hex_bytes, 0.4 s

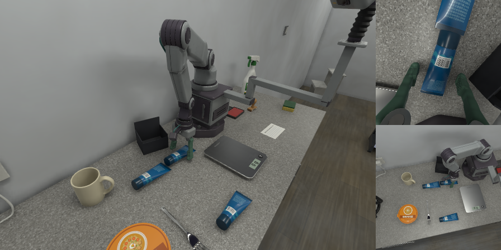R -15 512 592, -7 99 -7, -75 -1 66, 80. Camera 539, 1 54 84, 100 -2 0

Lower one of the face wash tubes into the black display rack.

7F380484A8047F6804999
